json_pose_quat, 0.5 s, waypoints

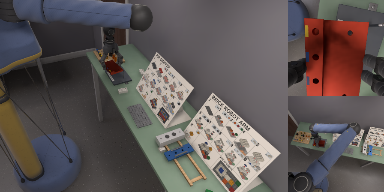R 581 -241 130, 0 0 -100, 99 -16 0, 89, tips 0 -57 177, 15 55 178, -15 55 178. Base. Camera -207 -1364 1004, 54 54 -65, 73 -69 4
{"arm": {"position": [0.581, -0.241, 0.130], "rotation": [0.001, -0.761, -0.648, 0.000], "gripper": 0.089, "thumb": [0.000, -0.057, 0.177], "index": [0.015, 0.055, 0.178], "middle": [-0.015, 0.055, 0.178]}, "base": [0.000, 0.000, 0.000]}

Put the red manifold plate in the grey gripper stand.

{"arm": {"position": [0.596, -0.215, 0.127], "rotation": [0.001, -0.769, -0.640, -0.004], "gripper": 0.074, "thumb": [0.000, -0.018, 0.169], "index": [0.015, 0.024, 0.173], "middle": [-0.015, 0.024, 0.173]}, "base": [0.000, 0.000, 0.001]}
